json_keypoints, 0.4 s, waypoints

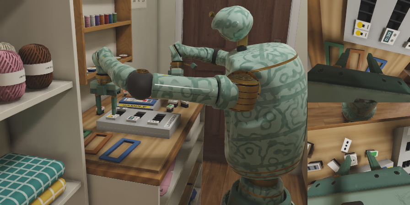R 423 -227 88, -7 23 -97, -9 97 24, 48. L 619 159 107, 0 1 -100, -100 0 0, 53. Base. Camera 74 1246 532, 29 -91 -31, -95 -30 0
{"right": {"points": [431.6, -254.5, 204.8, 425.9, -259.9, 80.4, 419.7, -194.1, 96.4]}, "left": {"points": [619.6, 158.3, 227.1, 582.9, 159.0, 107.2, 655.6, 158.9, 107.0]}, "base": [0.0, 0.0, 0.000]}

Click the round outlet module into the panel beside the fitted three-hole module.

{"right": {"points": [440.4, -244.9, 211.4, 436.6, -265.1, 88.4, 433.0, -197.6, 96.2]}, "left": {"points": [618.9, 158.2, 227.1, 582.3, 158.8, 107.2, 655.0, 158.8, 107.1]}, "base": [0.1, 0.0, 0.000]}
